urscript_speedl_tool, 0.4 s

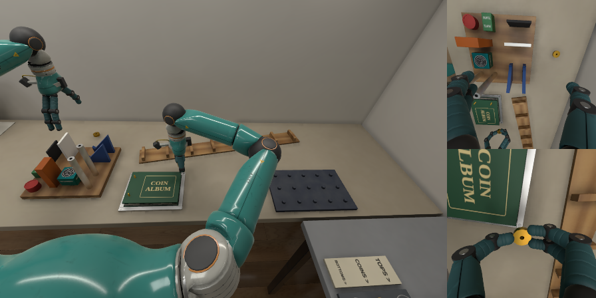R -131 595 530, 0 100 1, -26 -1 96, 19, tips 0 -19 129, 12 16 130, -12 17 131. L -529 432 608, 0 100 0, -6 0 100, 126, tips 0 83 140, 12 -82 142, -12 -82 142. Base. Camera 651, 4 68 73, 100 -6 0

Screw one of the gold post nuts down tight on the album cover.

speedl(in_tool([0.220, 0.010, 0.000, -0.02, 0.00, -0.31]), a=5) # right
rq_move(246) # right
set_thumb([0.000, 0.000, 0.000]) # right
set_index([0.000, 0.000, 0.000]) # right
set_middle([0.000, 0.000, 0.000]) # right
speedl(in_tool([0.000, 0.000, 0.000, 0.00, 0.00, 0.00]), a=5) # left
rq_move(1) # left
set_thumb([0.000, 0.000, 0.000]) # left
set_index([0.000, 0.000, 0.000]) # left
set_middle([0.000, 0.000, 0.000]) # left
set_base([0.000, 0.000, 0.000])
